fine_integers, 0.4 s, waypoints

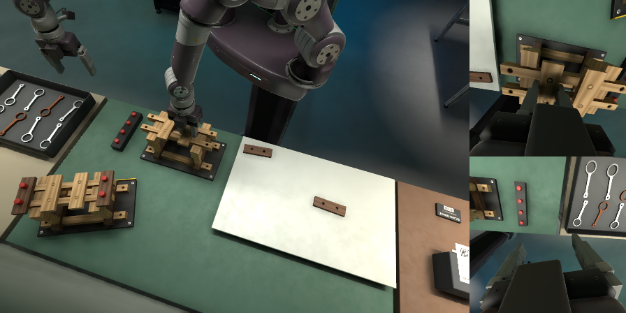R 510 -397 224, 0 0 -100, 64 -77 0, 94. L 384 -13 126, 0 0 -100, 42 -91 0, 35. Base. Camera 650 388 819, -38 -28 -88, -67 74 5
51033,-39669,22399,29547,10670,-23,9400,38447,-1254,12600,-30680,-6708,-37,3498,0,0,0

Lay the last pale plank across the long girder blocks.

51038,-39677,22387,29541,10669,-27,9400,38467,-1243,12520,-30669,-6709,-6,4798,8,5,-5
